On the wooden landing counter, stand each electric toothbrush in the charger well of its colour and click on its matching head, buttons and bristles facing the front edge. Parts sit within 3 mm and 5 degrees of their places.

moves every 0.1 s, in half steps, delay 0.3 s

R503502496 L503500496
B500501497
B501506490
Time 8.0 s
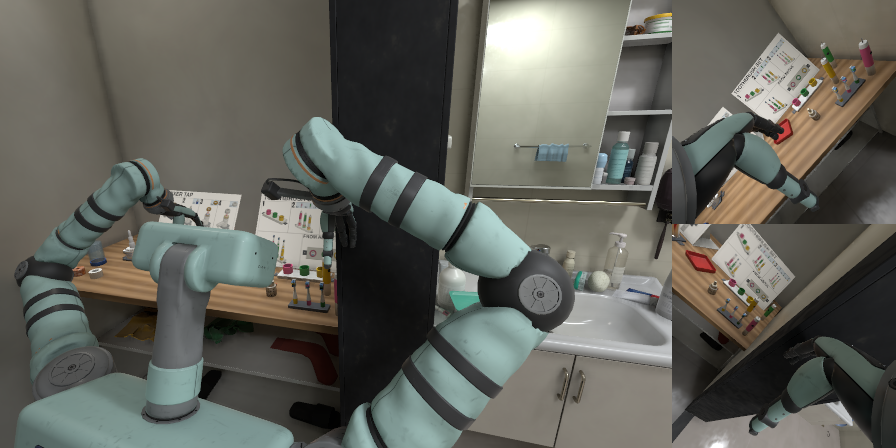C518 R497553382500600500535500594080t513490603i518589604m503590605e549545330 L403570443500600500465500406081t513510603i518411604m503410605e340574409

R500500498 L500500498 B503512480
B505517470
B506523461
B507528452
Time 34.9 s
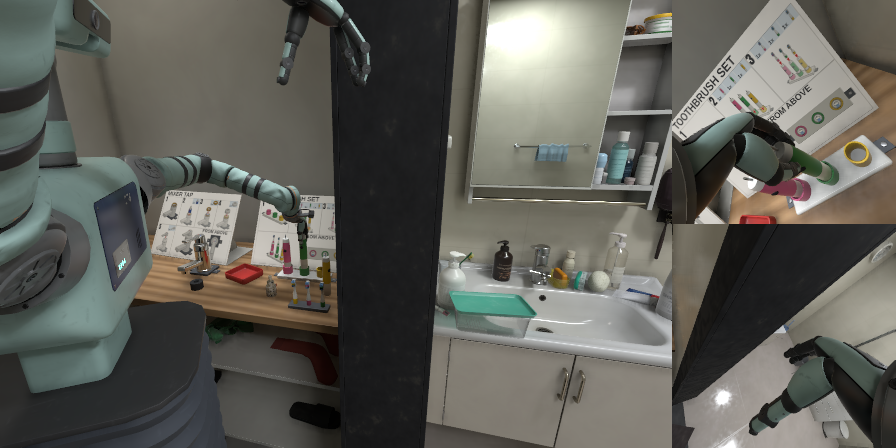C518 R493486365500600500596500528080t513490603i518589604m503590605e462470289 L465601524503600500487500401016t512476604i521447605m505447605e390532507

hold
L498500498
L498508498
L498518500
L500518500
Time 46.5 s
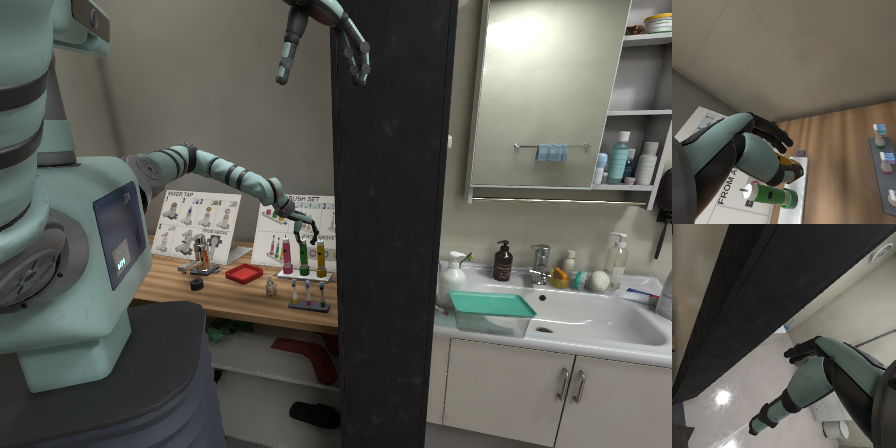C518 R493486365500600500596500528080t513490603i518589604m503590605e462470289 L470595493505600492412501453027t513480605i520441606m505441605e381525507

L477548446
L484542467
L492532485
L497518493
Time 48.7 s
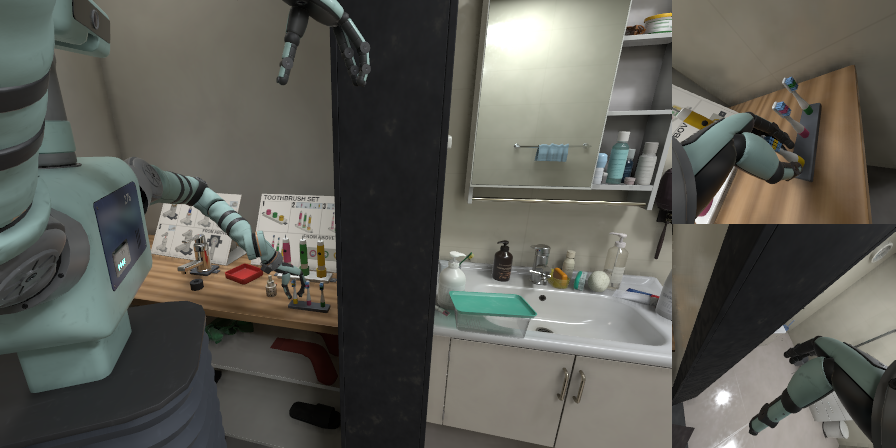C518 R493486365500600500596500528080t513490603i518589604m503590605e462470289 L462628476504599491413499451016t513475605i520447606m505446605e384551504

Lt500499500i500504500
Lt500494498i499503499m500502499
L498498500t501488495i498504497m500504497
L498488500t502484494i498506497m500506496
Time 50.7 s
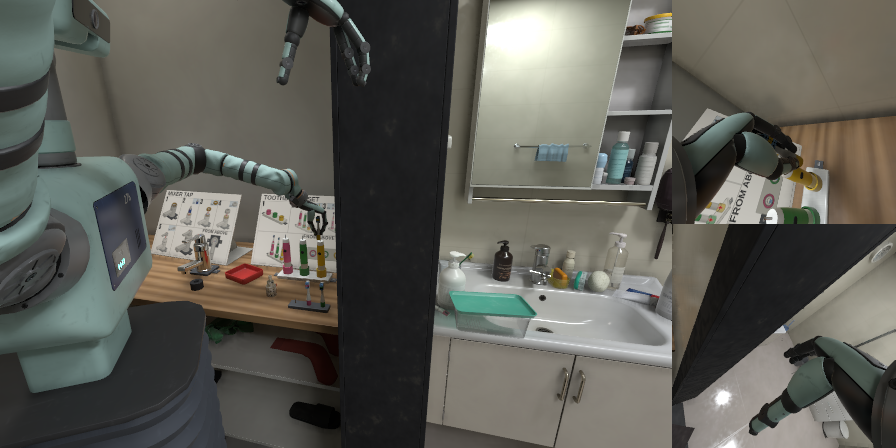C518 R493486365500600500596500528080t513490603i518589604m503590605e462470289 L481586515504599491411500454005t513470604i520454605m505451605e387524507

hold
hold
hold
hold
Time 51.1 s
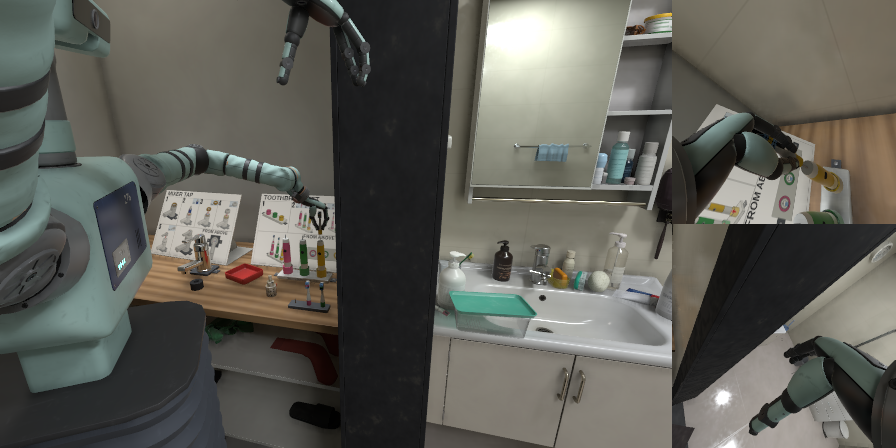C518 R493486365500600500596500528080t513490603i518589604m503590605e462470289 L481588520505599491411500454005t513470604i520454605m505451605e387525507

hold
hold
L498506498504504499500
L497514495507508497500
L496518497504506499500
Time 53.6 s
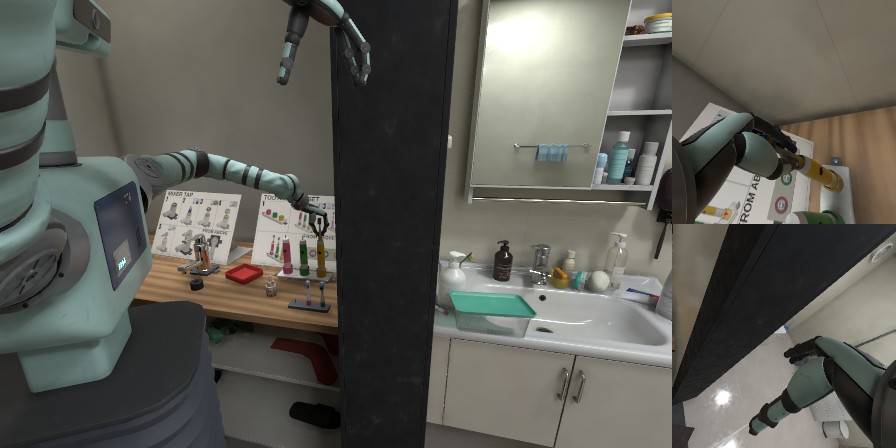C518 R493486365500600500596500528080t513490603i518589604m503590605e462470289 L481593520506600494411503455005t513470604i520453605m505450605e387528507

Lt500502500i500498500m500498500
Lt500502500i500498500m500497500
Lt500506500i500493500m500494500
Lt500508500i499490500m500492500
L498498498m500495500
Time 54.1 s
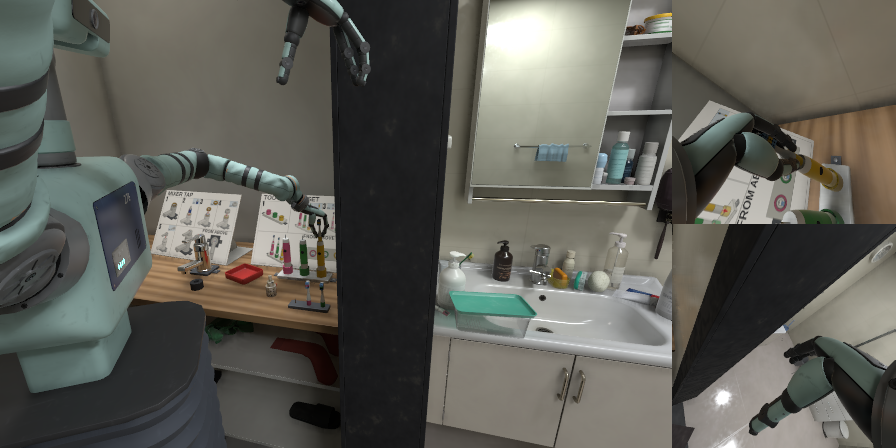C518 R493486365500600500596500528080t513490603i518589604m503590605e462470289 L481594520506600495411503455010t513472604i521451605m505448605e387528507

hold
hold
L500486498
L500470498
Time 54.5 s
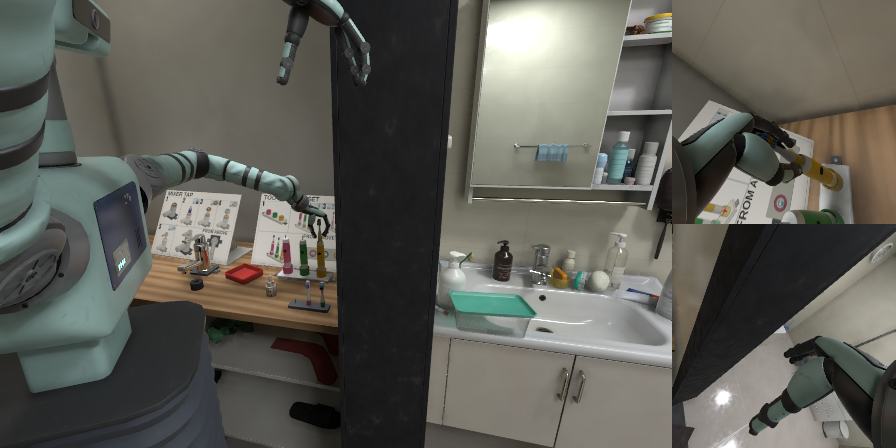C518 R493486365500600500596500528080t513490603i518589604m503590605e462470289 L481594520506600495411503455025t513479604i520442605m505441605e387528507

L498452498
L497434495498498500500
L496424485
L492432469
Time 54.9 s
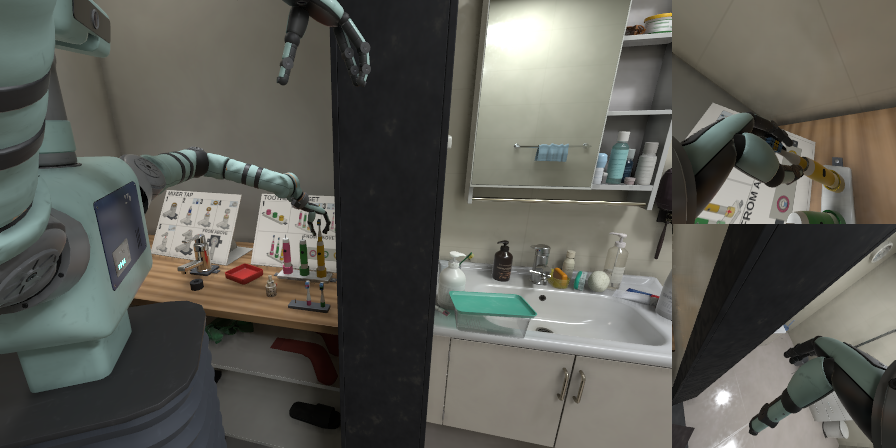C518 R493486365500600500596500528080t513490603i518589604m503590605e462470289 L481589520506600495411503455026t513480604i520441605m505441605e386525507

L488474442498500502500
L485518419498498502500
L484544413
L486552415498498500500
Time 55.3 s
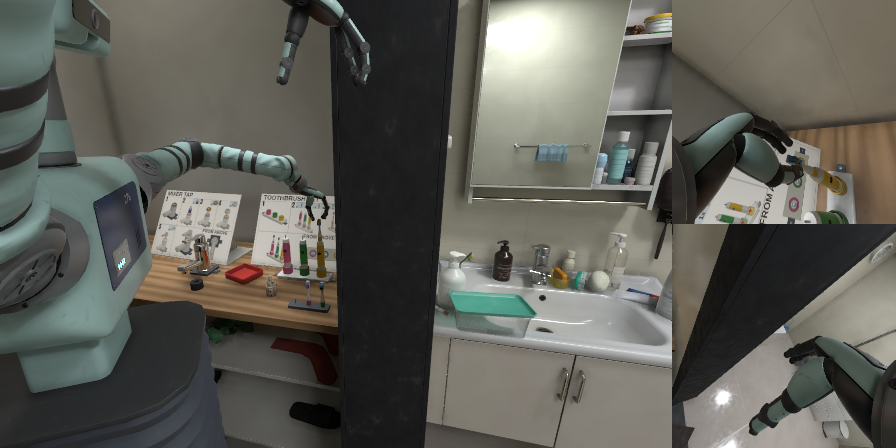C518 R493486365500600500596500528080t513490603i518589604m503590605e462470289 L480575512506600494411502453026t513480604i520441605m505441605e384519506

L486556417
L485558419498500502500
L485562423496500501500
L486566427
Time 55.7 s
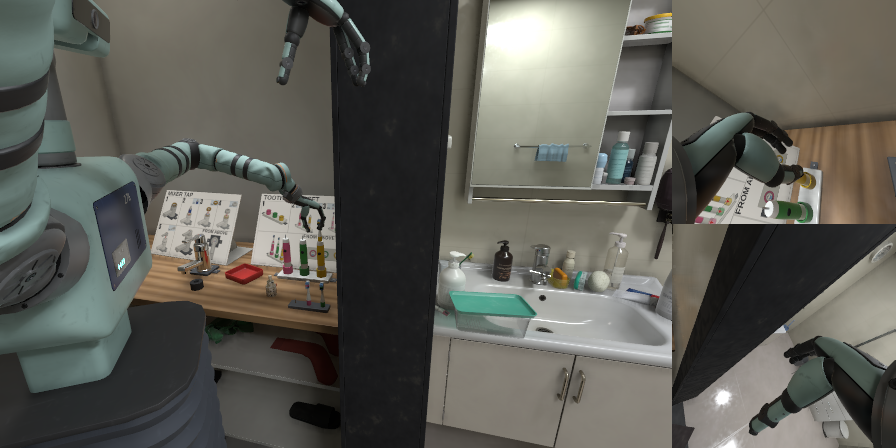C518 R493486365500600500596500528080t513490603i518589604m503590605e462470289 L477586494506600493412502452026t513480604i520441605m505441605e385524507

L489564436498498500500e527546498
L489560448
L493550467
L496538483
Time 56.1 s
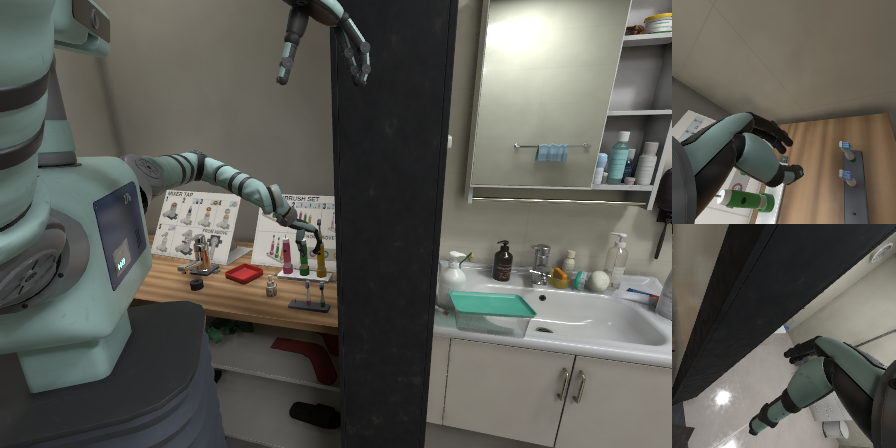C518 R493486365500600500596500528080t513490603i518589604m503590605e462470289 L474599479505600492413501452026t513480604i520441605m505441605e390534506

L497522493498500502500
L498508498
hold
hold
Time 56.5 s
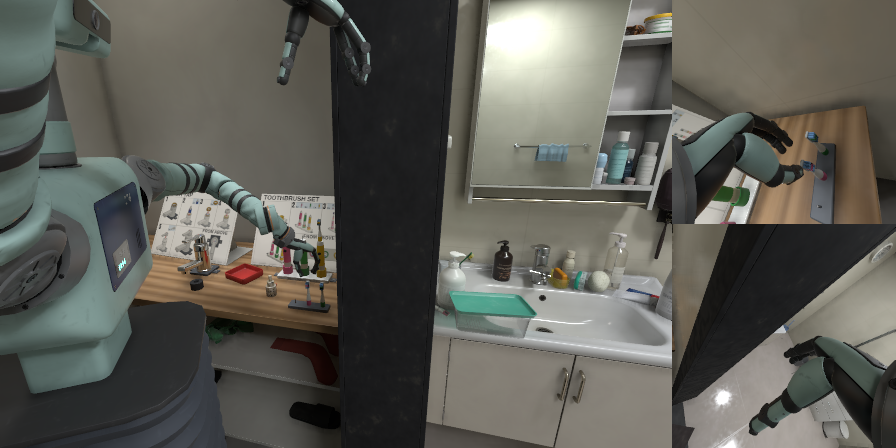C518 R493486365500600500596500528080t513490603i518589604m503590605e462470289 L473609473505599491413500451026t513480604i520441605m505441605e393541506

hold
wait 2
L498514498502500498500
L498530498
L498546498
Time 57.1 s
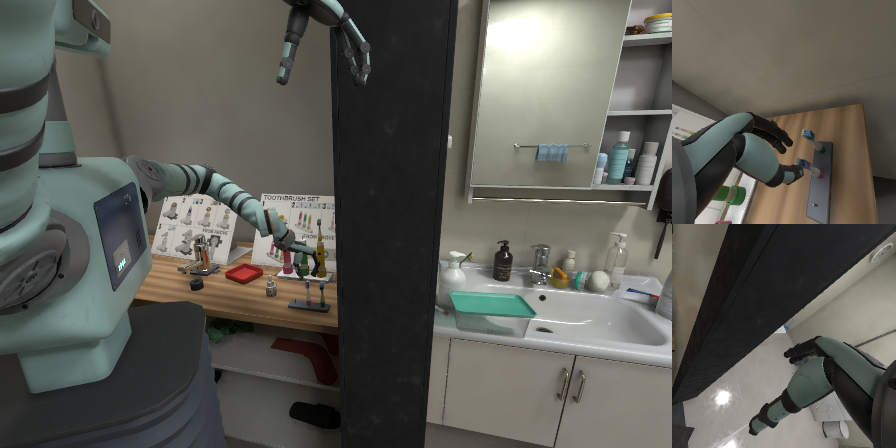C518 R493486365500600500596500528080t513490603i518589604m503590605e462470289 L473609473505599490413499451026t513480604i520441605m505441605e393541506

L498558500
L498560500
L498554500t500497500i500501500m500503500
L498538498t500495500i500503500m500505500
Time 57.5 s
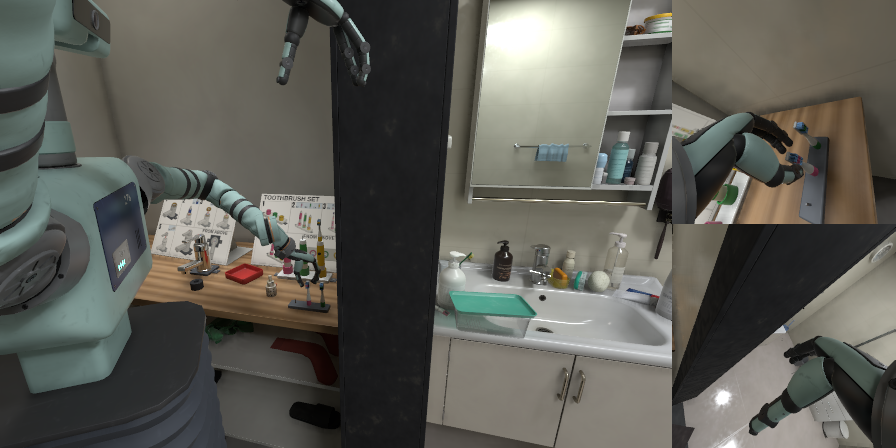C518 R493486365500600500596500528080t513490603i518589604m503590605e462470289 L473619473505599491413500451026t513480604i520441605m505441605e393547504

L498522498t500495500m500505500
L498510500t500496500i500503501m500505500
Lt500496500i500503500m500505500
Lt500496500i500504500m500505500
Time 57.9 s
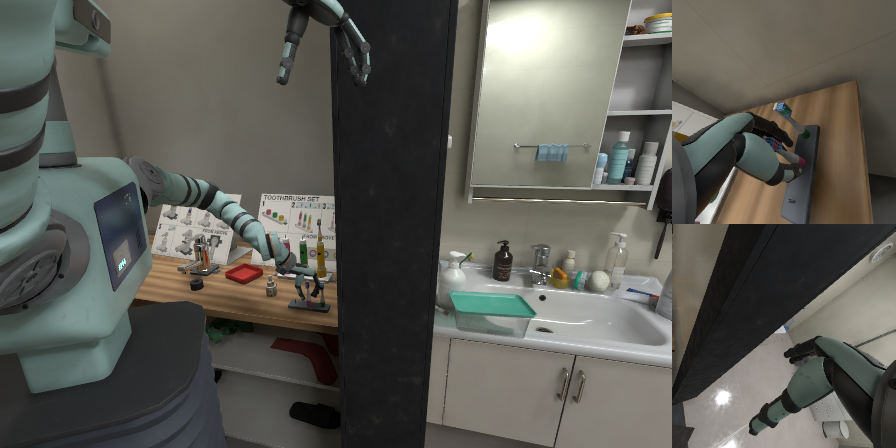C518 R493486365500600500596500528080t513490603i518589604m503590605e462470289 L473628473505599491413500451019t513476604i520443605m505446605e394553502

L500500498t500496500i500505500m500505500
Lt500496500i500504500m500505500
Lt500501500i500505500m500500499
L498498500i500505500m500500499
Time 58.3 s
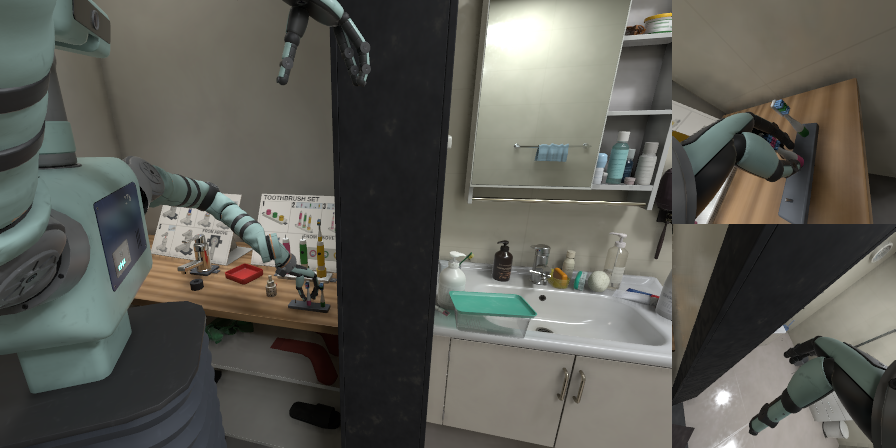C518 R493486365500600500596500528080t513490603i518589604m503590605e462470289 L473628473505599491413500451010t513472605i520448605m505451606e394554502

L498488500i500505500
L498472500i500506500
L497450504t500495499i500501499m500501499
L495432509t501490497i499502498m500503498e492444515
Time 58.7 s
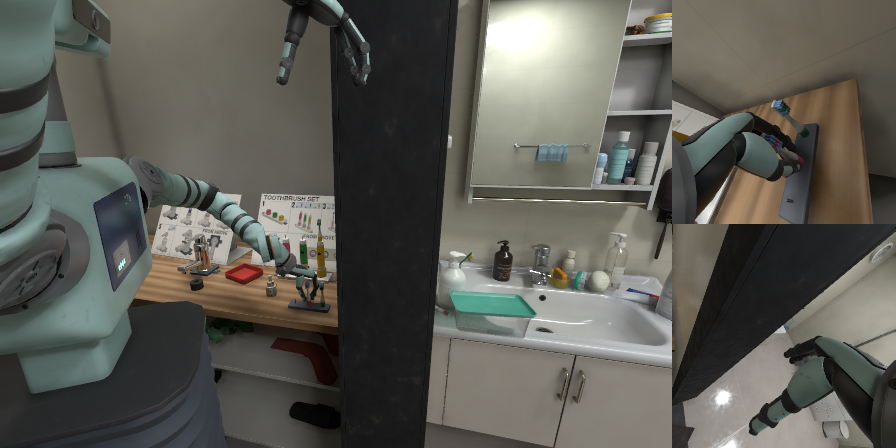C518 R493486365500600500596500528080t513490603i518589604m503590605e462470289 L473627473505599491413500451009t513474605i520453606m505451605e393553503

L486422528t501489497m500503499
L477420547t501490497i499504499m500504499
L471428561t501490497i499505498m500505498
L468436572t501490497i498507498m500506497
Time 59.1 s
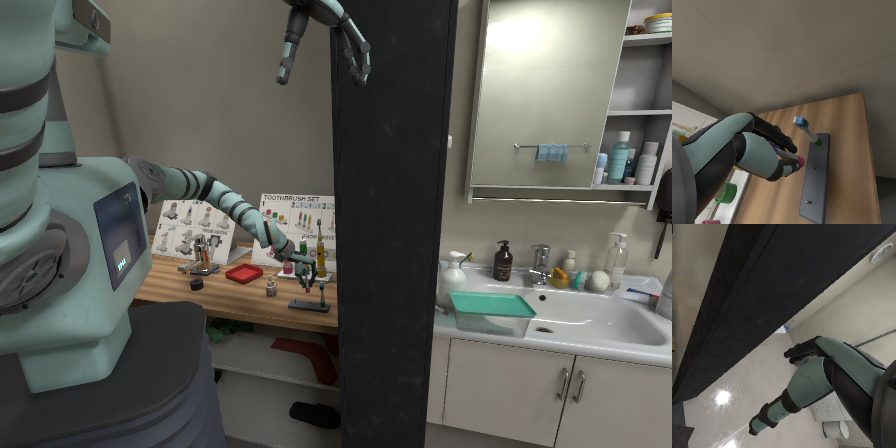C518 R493486365500600500596500528080t513490603i518589604m503590605e462470289 L472613476506599492413501451006t513471604i520453605m505451605e390541506

L467442578t501489496i498507497m500507496
L464448580t501493498i499504499m500505498
L464452582t501491497i499505498
L464456584500498500500t502489497m499506498
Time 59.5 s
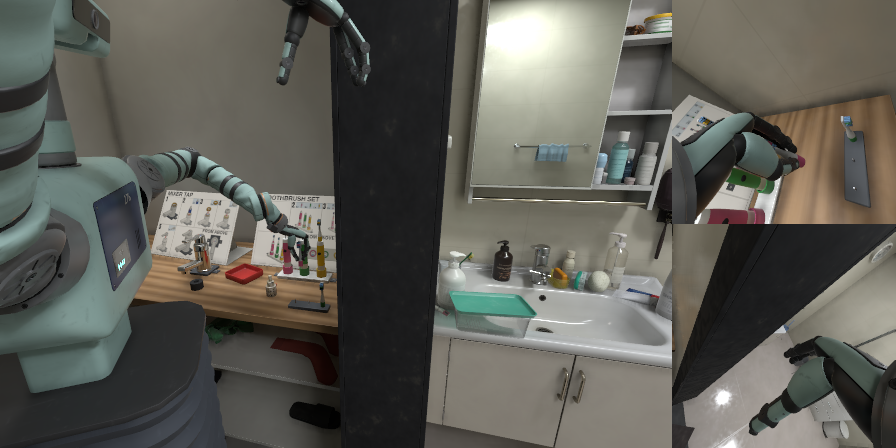C518 R493486365500600500596500528080t513490603i518589604m503590605e462470289 L465598492506599491413501451005t513470604i520454605m506452605e379523506

L462460585t502488496i499506498m499507497
L462466585
L464476582
L467488574i498506497
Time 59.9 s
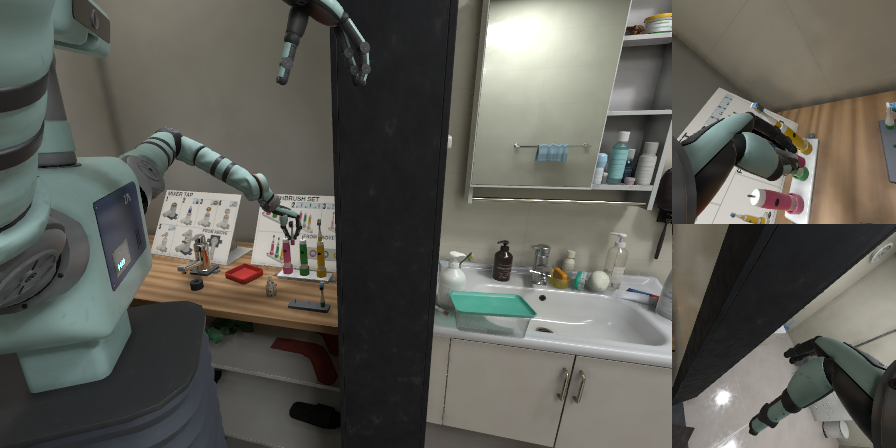C518 R493486365500600500596500528080t513490603i518589604m503590605e462470289 L457588511506599491413501450005t513470604i520454605m505452605e369509502

L476504553
L485516532
L492516513
Lt501491497i499505498
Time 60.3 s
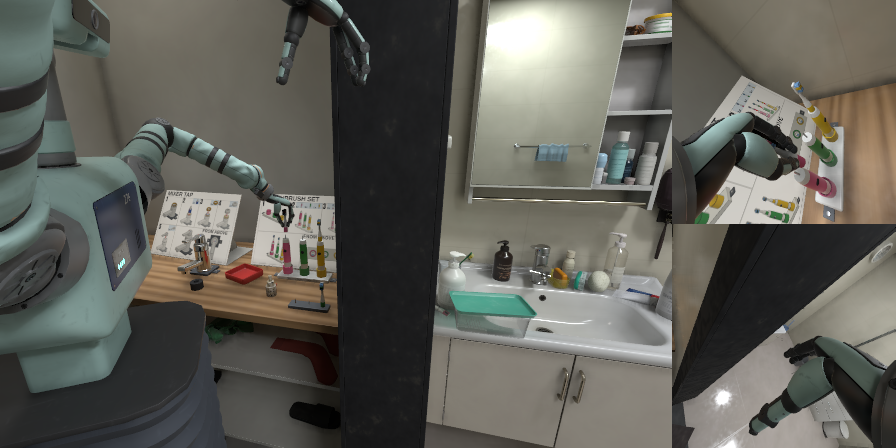C518 R493486365500600500596500528080t513490603i518589604m503590605e462470289 L450585526506599491413501450004t513470604i520454605m505452605e366506501

L498502498t501492498i499504499m500506497
Lt501493498m500505497
hold
hold
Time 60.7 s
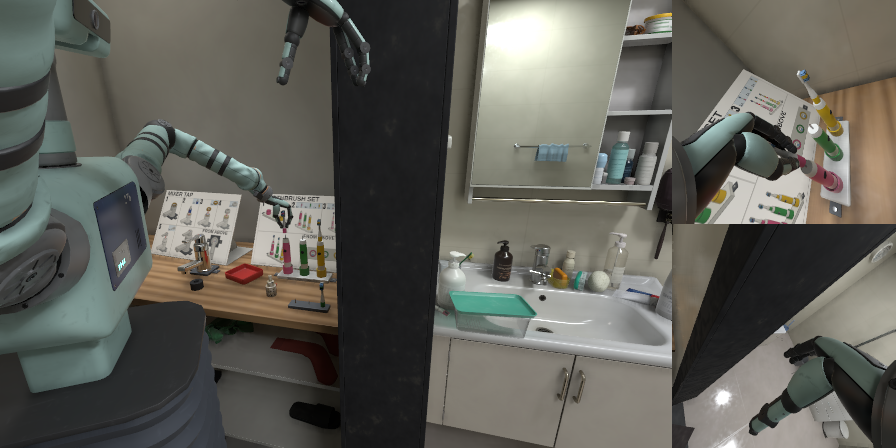C518 R493486365500600500596500528080t513490603i518589604m503590605e462470289 L449587528506599491413501450005t513470604i520454605m505452605e366507501

hold
L500502498504494503500
L500504498510488503500
L500504498512486504500
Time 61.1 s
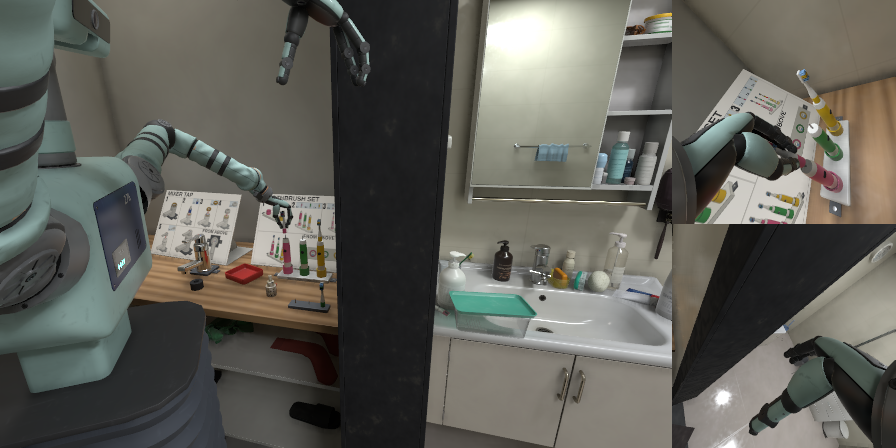C518 R493486365500600500596500528080t513490603i518589604m503590605e462470289 L449587528505600492414500449005t513471604i520454605m506452605e366507501

L502504498510486501500
L502504498510486501500
L502504500510488501500
L502510500506492501500
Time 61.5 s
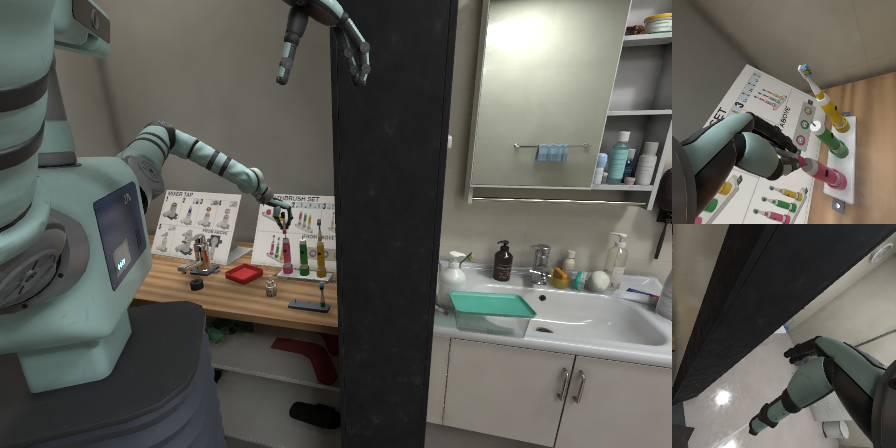C518 R493486365500600500596500528080t513490603i518589604m503590605e462470289 L449589529504600500419503441005t513471604i520454605m506452605e367507501

L500518498
L498522498
L496526499
L498526500t501490497m499506497
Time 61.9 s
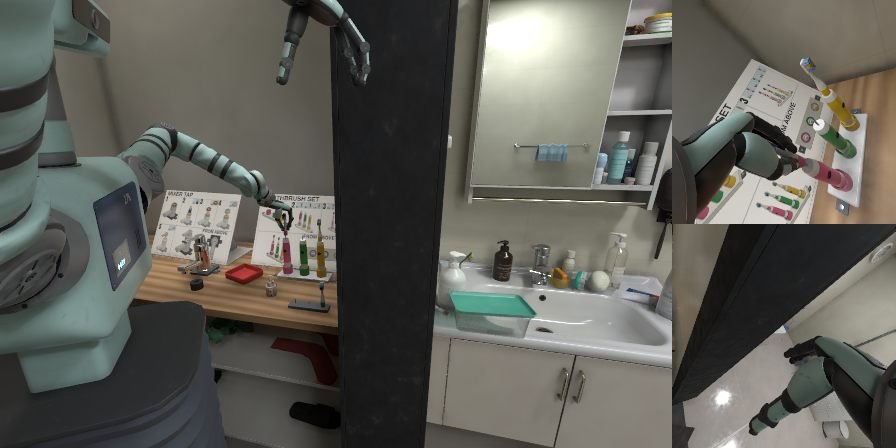C518 R493486365500600500596500528080t513490603i518589604m503590605e462470289 L450591529503600504422505437005t513471604i520454605m506452605e368509502

L498528500t501489496i499505498m499507497
Lt501488496
L498514502t501488496m500505498
L500502502
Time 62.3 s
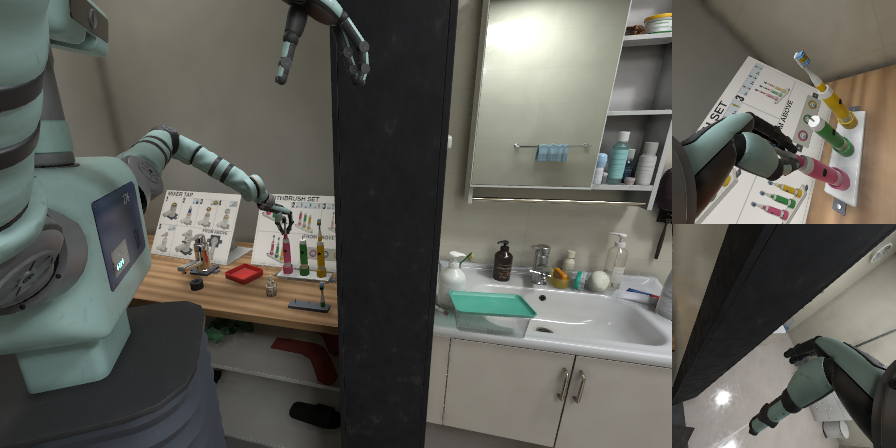C518 R493486364500600500596500528080t513490603i518589604m503590605e462470289 L450594529503600504422505437005t513470604i520455605m505452604e369511503

L500488502
L500488502500500500500
Lt501493498i498504499m500505499
Lm500505498
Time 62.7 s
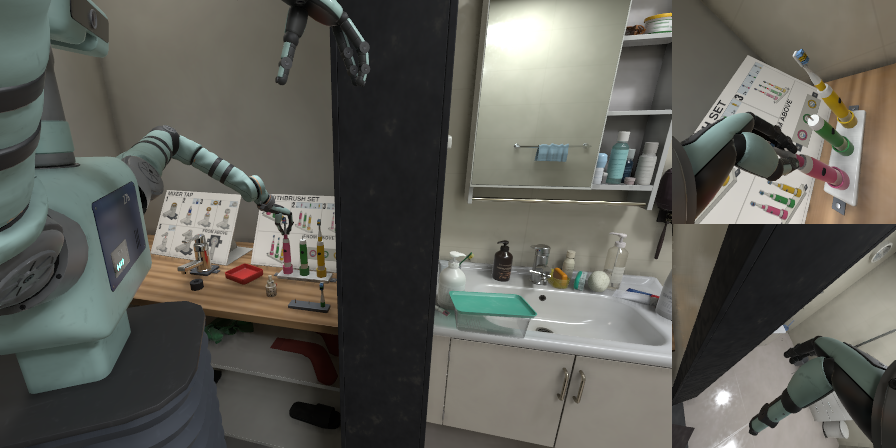C518 R493486365500600500596500528080t513490603i518589604m503590605e462470289 L450593529503600503422504437004t513470604i521454605m505451605e369510503

hold
Li499505498
hold
L498500498t500494498i499503498m500503498
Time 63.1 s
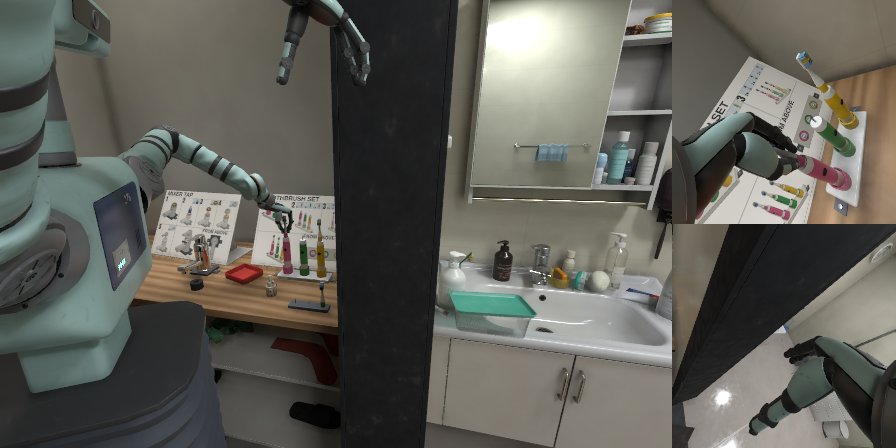C518 R493486365500600500596500528080t513490603i518589604m503590605e462470289 L450592529503600504422505437005t513470604i520454606m505452605e369510503

L499506496500502500500t500498500i500501500m500501500
L497510495502504498500t500501500i500499500m500499500
Lt500501500i500499500m500499500
Lt500502500i499498500m500498500
Lt500502500i500497500m500497500
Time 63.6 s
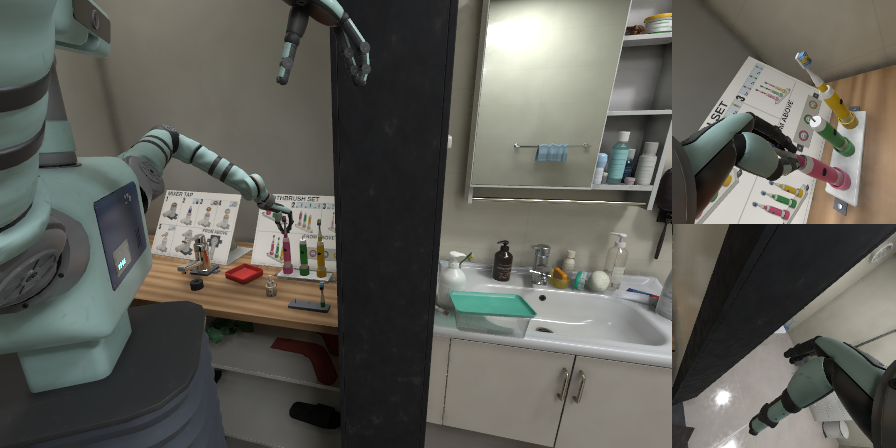C518 R493486365500600500596500528080t513490603i518589604m503590605e462470289 L449593529503600504421505438007t513471604i520453606m505451605e369510503

Lt500506500i500492500m500494500
Lt500508500i500489500m500492500
Lt500506500
Li500496500
